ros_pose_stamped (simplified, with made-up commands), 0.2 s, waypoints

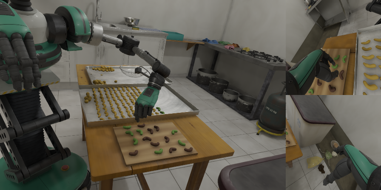R 488 -167 337, 0 0 -100, 100 0 0, 96, tips 15 -12 123, 21 106 124, 4 106 125, -13 107 122, -28 104 102. L 493 261 66, -1 1 -100, -18 98 2, 11, tips 15 -29 124, 15 -66 125, 6 -43 74, -10 -40 66, -21 -39 59. Base. Camera 903 -308 490, -54 74 -41, 76 63 13
right_pose: {position: {x: 0.4878, y: -0.1674, z: 0.3371}, orientation: {x: 0.707, y: 0.707, z: 0.001, w: 0.001}}
right_gripper: {position: 0.0960}
right_thumb: {thumb_x: 0.0149, thumb_y: -0.0120, thumb_z: 0.1231}
right_index: {index_x: 0.0211, index_y: 0.1056, index_z: 0.1242}
right_middle: {middle_x: 0.0039, middle_y: 0.1063, middle_z: 0.1253}
right_ring: {ring_x: -0.0126, ring_y: 0.1067, ring_z: 0.1216}
right_little: {little_x: -0.0281, little_y: 0.1044, little_z: 0.1022}
left_pose: {position: {x: 0.4934, y: 0.2610, z: 0.0662}, orientation: {x: 0.092, y: -0.996, z: -0.008, w: 0.004}}
left_gripper: {position: 0.0105}
left_thumb: {thumb_x: 0.0154, thumb_y: -0.0290, thumb_z: 0.1239}
left_index: {index_x: 0.0153, index_y: -0.0659, index_z: 0.1254}
left_middle: {middle_x: 0.0060, middle_y: -0.0431, middle_z: 0.0744}
left_ring: {ring_x: -0.0097, ring_y: -0.0400, ring_z: 0.0661}
left_little: {little_x: -0.0213, little_y: -0.0390, little_z: 0.0595}
base: {forward: 0.0000, left: 0.0000, turn_left: 0.000}

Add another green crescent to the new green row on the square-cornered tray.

right_pose: {position: {x: 0.4879, y: -0.1674, z: 0.3371}, orientation: {x: 0.707, y: 0.707, z: -0.001, w: 0.000}}
left_pose: {position: {x: 0.5061, y: 0.2047, z: 0.0557}, orientation: {x: 0.111, y: -0.994, z: -0.006, w: 0.003}}
left_gripper: {position: 0.0099}
left_thumb: {thumb_x: 0.0155, thumb_y: -0.0288, thumb_z: 0.1240}
left_index: {index_x: 0.0152, index_y: -0.0656, index_z: 0.1254}
left_middle: {middle_x: 0.0067, middle_y: -0.0428, middle_z: 0.0730}
left_little: {little_x: -0.0211, little_y: -0.0395, little_z: 0.0600}
base: {forward: 0.0001, left: 0.0003, turn_left: -0.001}
